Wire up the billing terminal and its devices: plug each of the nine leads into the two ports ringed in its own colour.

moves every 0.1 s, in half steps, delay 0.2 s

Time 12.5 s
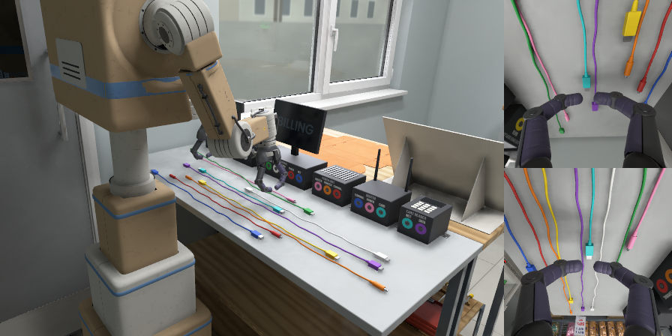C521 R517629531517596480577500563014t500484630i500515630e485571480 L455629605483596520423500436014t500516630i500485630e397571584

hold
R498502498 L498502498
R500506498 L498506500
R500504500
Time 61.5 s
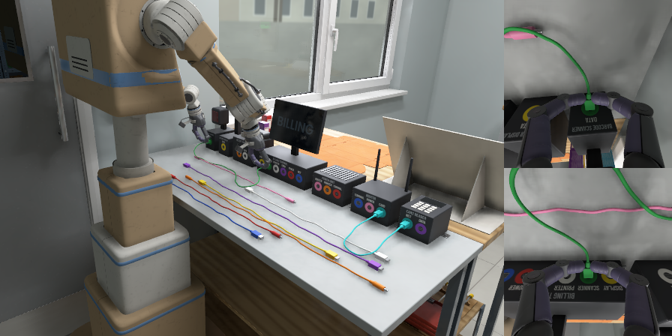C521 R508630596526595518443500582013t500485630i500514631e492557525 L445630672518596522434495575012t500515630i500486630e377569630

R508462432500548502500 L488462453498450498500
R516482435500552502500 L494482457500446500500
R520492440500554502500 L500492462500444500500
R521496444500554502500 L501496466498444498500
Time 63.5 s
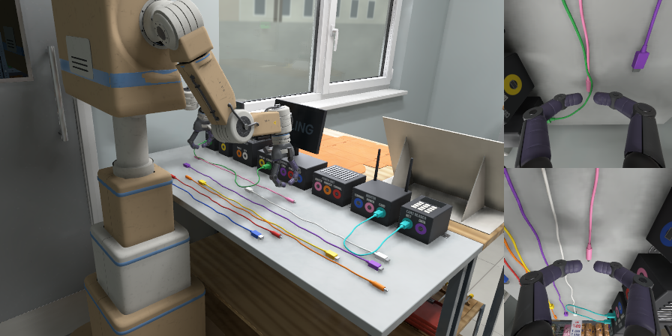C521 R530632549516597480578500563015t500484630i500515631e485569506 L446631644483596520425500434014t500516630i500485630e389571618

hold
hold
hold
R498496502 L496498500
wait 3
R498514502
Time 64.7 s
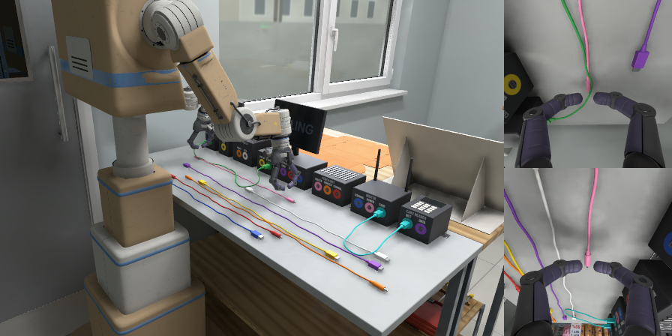C521 R530639550516597480577500563015t500484630i500515631e488568507 L446632644483596520425500434014t500516630i500485630e389571618

R498526500
R498518498
R498510498
R498504498
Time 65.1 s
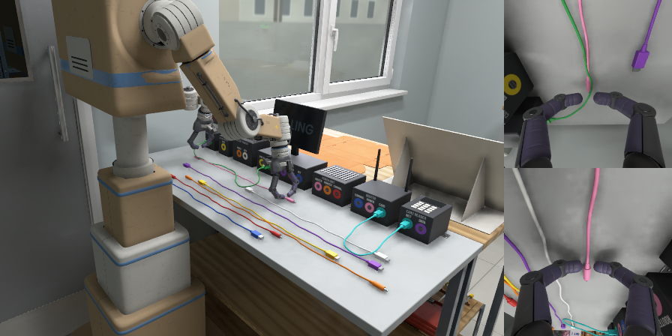C521 R530645550516597480577500563015t500484630i500515631e490567507 L446632644483596520425500434014t500516630i500485630e389571618

hold
hold
Rt500500501
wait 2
Rt500504501i500496501
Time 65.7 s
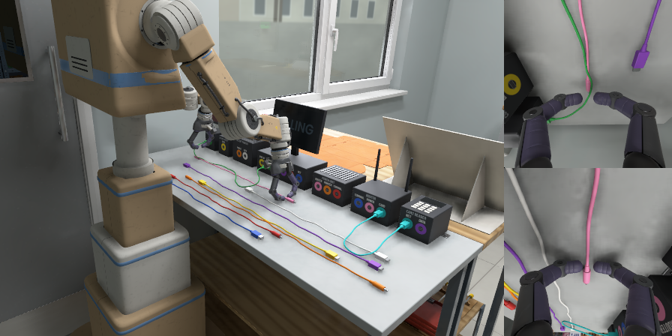C521 R530645550516597480577500563014t500484629i500515630e490567507 L446632644483596520425500434014t500516630i500485630e389571618

R498498496
Rt500504501i500495501
Rt500503500i500495500
Rt500503500i500495500
Rt500498500i500498500
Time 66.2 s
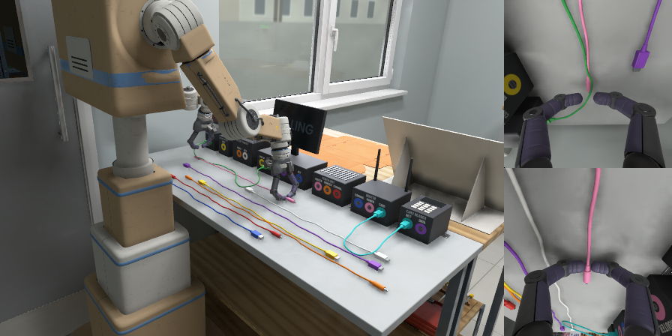C521 R530645550516597480577500563004t500489630i500510631e490567507 L446632644483596520425500434014t500516630i500485630e389571618

Rt500501499i500497498
Rt500503498i500494497
R496494496t500505498i500492496
R498486496
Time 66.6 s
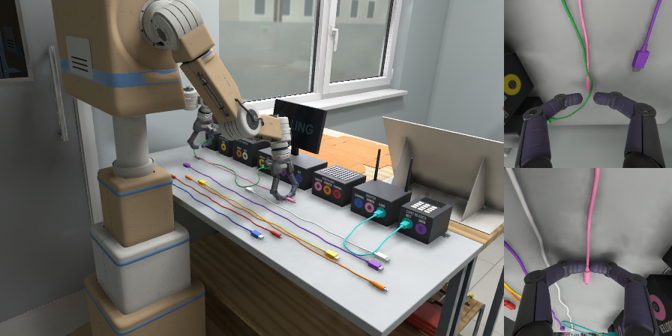C521 R530645550516597480577500563001t500490629i500508630e490567507 L446632644483596520425500434014t500516630i500485630e389571618

R500472496t500503499i500495498 L507494495
R503460494t500502499i500497498 L517490492500502500500
R511452485 L527488486
R521452474i500496498 L532486485498504498500
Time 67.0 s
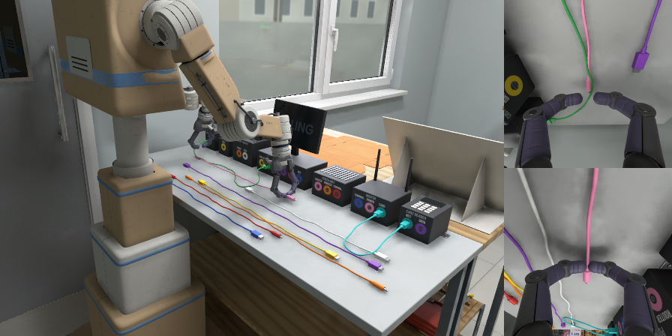C521 R530640549516597481577500563001t500490630i500508630e488568506 L448631643483596520425500434014t500516630i500485630e391570618

R521464472t500503498i500495497e507498495 L525488488
R516476475500498500500t500504498i500494497 L517490492500502500500
R509486485t500503498 L506494497
Rt500502499i500496498
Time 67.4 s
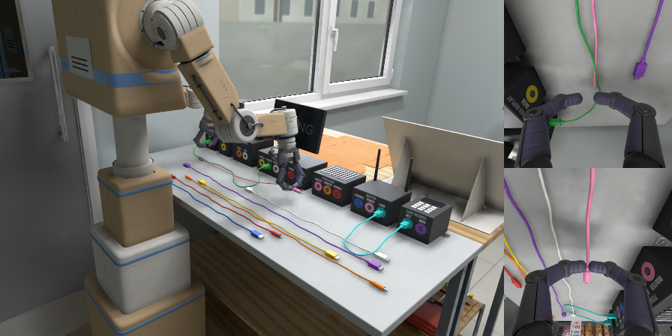C521 R535633544516597481577500564001t500490629i500508630e488568504 L454629641483597520423500436014t500516630i500485630e396568617

R498496500498500498500
hold
hold
hold
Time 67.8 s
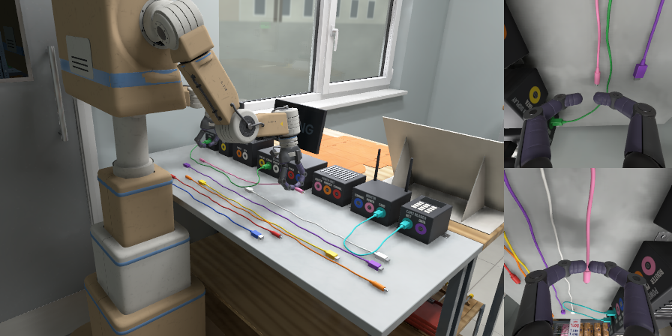C521 R536633543517597480577499564001t500490630i500508630e488568503 L454629641483597520423500436014t500516630i500485630e396568617

hold
hold
hold
B500498500
B500493500
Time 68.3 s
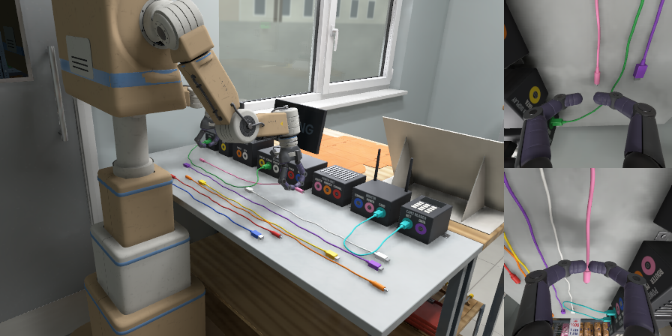C521 R536633543517597480577499564001t500490630i500508630e488568503 L454629641483597520423500436014t500516630i500485630e396568617

B500484500
B500475500
B500467500
L503496494 B499459500
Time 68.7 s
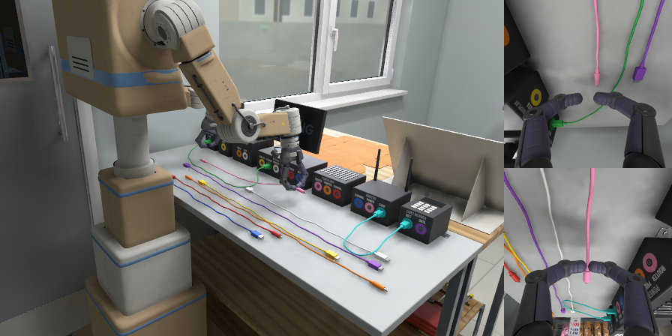C521 R539632539517596480577499564001t500490630i500508630e492568498 L458629636484597520423500436014t500516630i500485630e400568612

B499451500
B500446501
B500441501
B500436500
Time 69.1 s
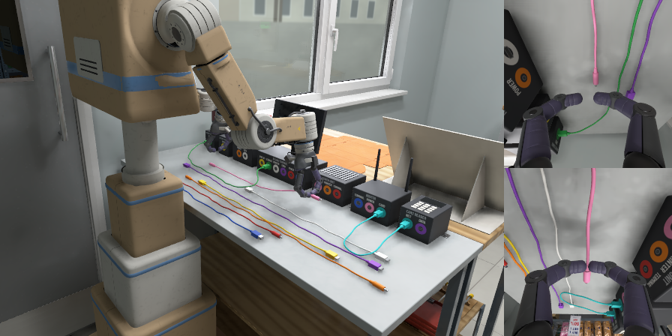C521 R550633525517597480577499564001t500490630i500508630e505568483 L469629622483597520423500436014t500516630i500485630e413567597

B500436500
B500433500
B499432500
B499434500
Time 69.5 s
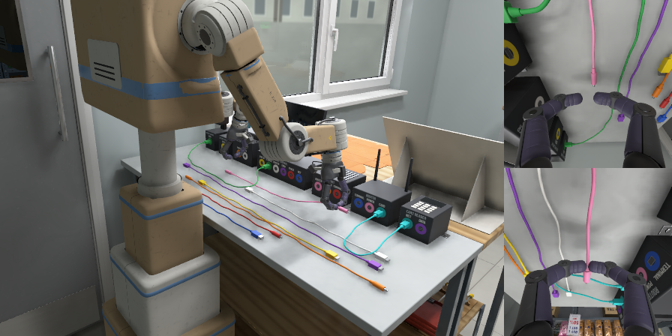C521 R569633504517597480577499564001t500490630i500508630e524568461 L487629601483597520423500436014t500516630i500485630e432567575

B500436500
B500439500
B500444500
B500450500
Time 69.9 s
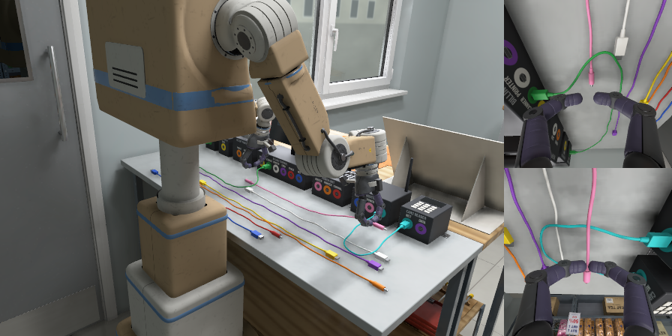C521 R587633481517597481577499564001t500490630i500508630e542568439 L506629578483597520423500436014t500516630i500485630e450567553

B499455500
B499463500
B500471500
B500479500
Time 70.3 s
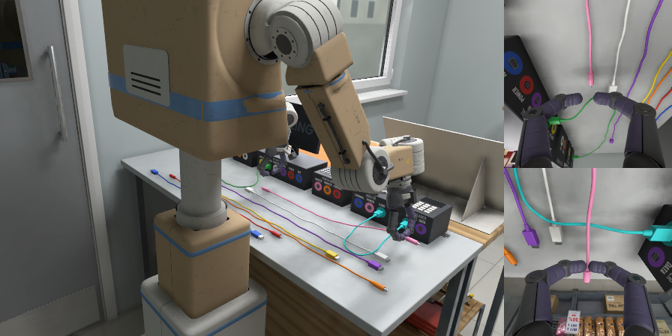C521 R601633465517597481577499564001t500490630i500508630e554568424 L519629562483597520424500436014t500516630i500485630e462568538

B500488500
hold
hold
hold
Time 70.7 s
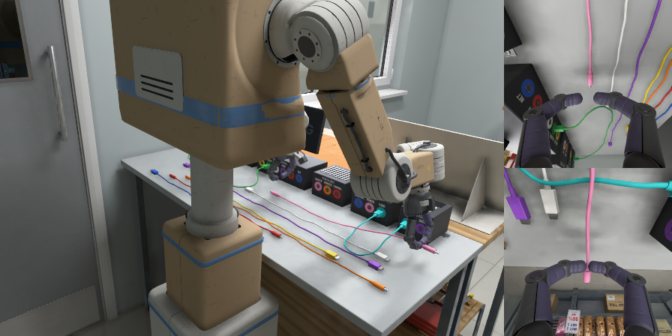C521 R606633459517597481577499564001t500490630i500508630e558568419 L524629556483597520423500436014t500516630i500485630e466568533

hold
hold
hold
hold
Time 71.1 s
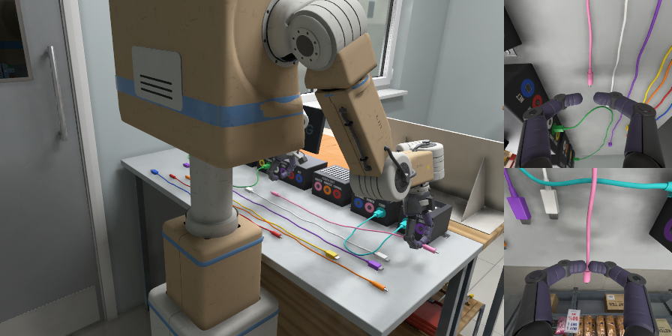C521 R606633459517597480577499564001t500490630i500508630e558568419 L524629556483597520423500436014t500516630i500485630e466567533

hold
R500502496 L500504496
R505510492 L503510492
R507510493 L505512492
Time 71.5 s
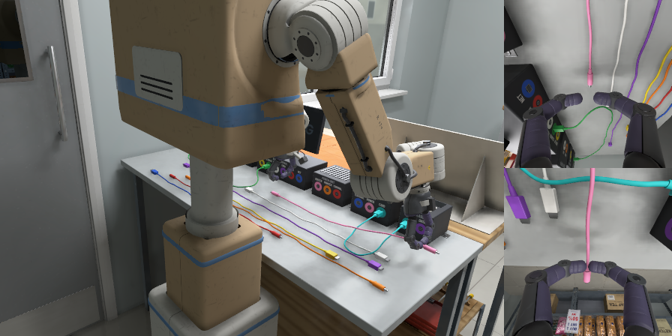C521 R606633459517597480577499564001t500490630i500508630e559568419 L524629556483597520424500436014t500516630i500485630e467567533

R505506494 L503508494
R500502496 L498504496
hold
hold
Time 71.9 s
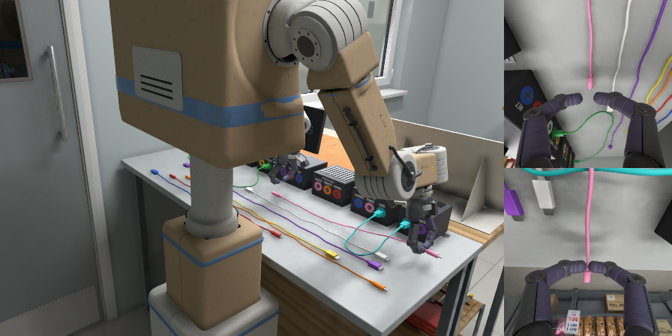C521 R607636457517597480577500564001t500490630i500508630e560568418 L525632555483597520424500436014t500516630i500485630e468567532

hold
hold
L499514492500502500500
L499530486500504500500
L499536488
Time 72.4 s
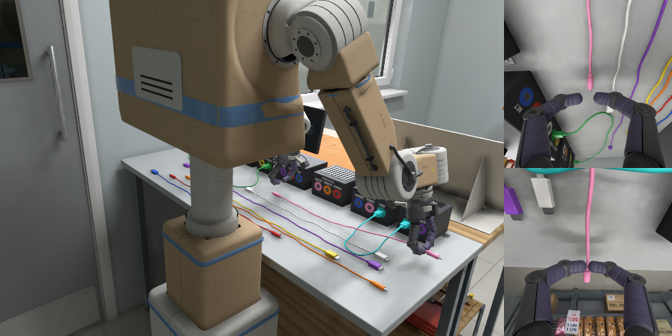C521 R607636457517597480577499564001t500490630i500508630e560568418 L525633554483597520423500436014t500516630i500485630e468567532

L499536494500502498500
L496534496
L496528500
L498520500
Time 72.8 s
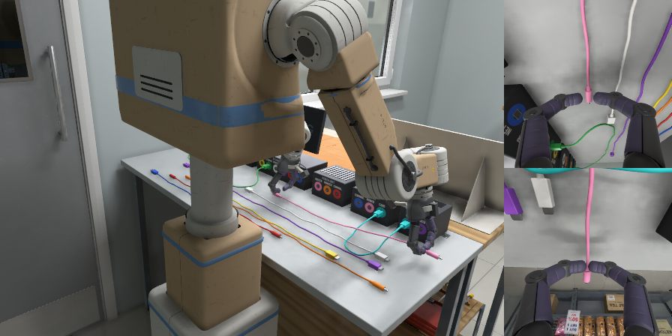C521 R607636457517597480577499564001t500490630i500508630e560568418 L526642552484597521422500437014t500516630i500485630e470566530

L498512500
hold
hold
hold
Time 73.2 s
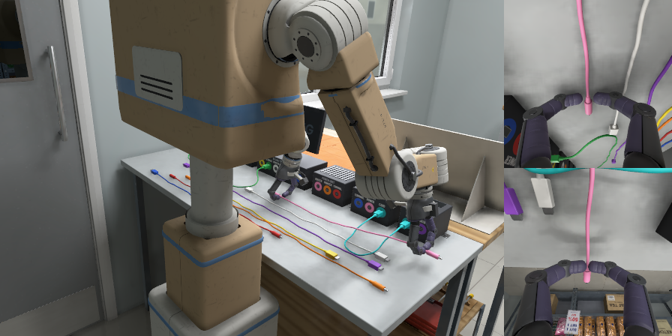C521 R607636457517597480577499564001t500490630i500508630e560568418 L526645552484597521422501437014t500516629i500485630e471566530

hold
Lt500500501
Li500499501
hold
Lt500501501
Lt500496501i500504501
hold
Li500505500
Lt500497500i500505500
Lt500497500i500505500
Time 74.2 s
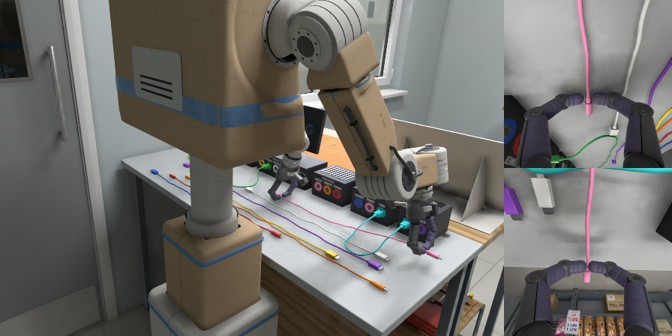C521 R607636457517597480577499564001t500490630i500508630e560568418 L526645552484597520422501437007t500512630i500488630e471566530

L496500502i500505500
Lt500500499i500502499
Lt500498498i500505497
Lt500495497i500508495
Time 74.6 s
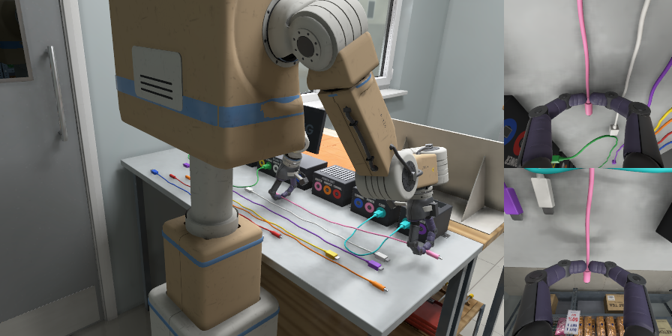C521 R607636457517597480577499564001t500490630i500508630e560568418 L526645552484597520422501437002t500510630i500491631e471566530

Li500508496
hold
hold
hold
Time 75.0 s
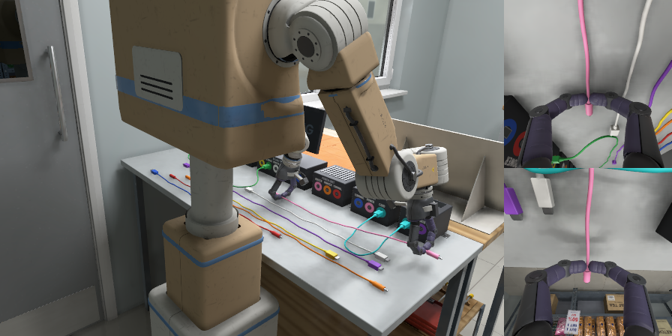C521 R607636457517597480577499564001t500490630i500508630e560568418 L526645552484597521422501437001t500510629i500492630e471566530

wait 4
L494494499
R496494500 L492486499
R487482493 L487466493t500498499i500505498
R472472479500498500500 L474448481t500499500i500503499
R451466463 L453442464500498500500i500504498
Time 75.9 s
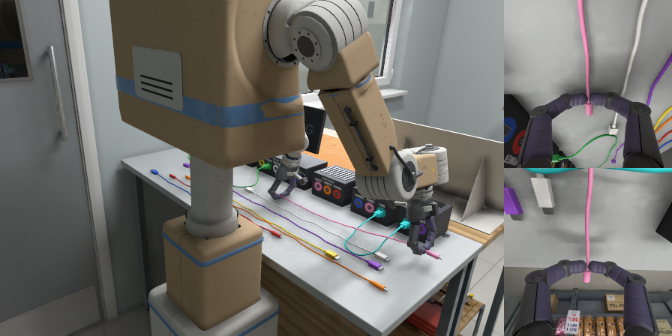C521 R607635457517597481577499564001t500490630i500508630e559569417 L525643552484597520422501437001t500510629i500492630e468567530

R437468448t500503499i500495498 L438444450t500497499i500505498
R427472439t500503498i500494497 L429452443500496502500i500506497
R428478437t500504498 L429460441t500496498
R439484448t500505498i500493496 L440468450t500495498i500507496
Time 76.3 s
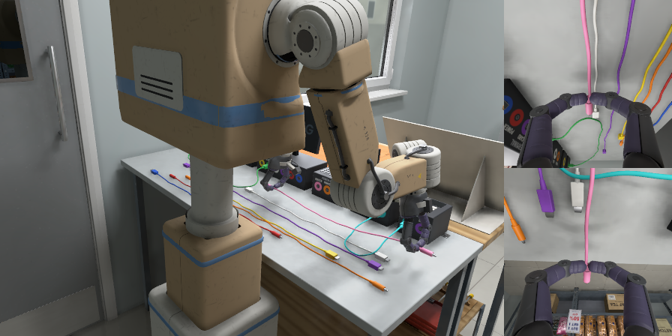C521 R596629448517597482576499565001t500490630i500508631e540576413 L515632543485597520423501437001t500510630i500492630e454574529

R453488462t500505497i500492495 L455478464500498502500t500495497i500508495
R474492478 L476488480
Rt500504498i500493496 L491496493
Rt500503499i500495498
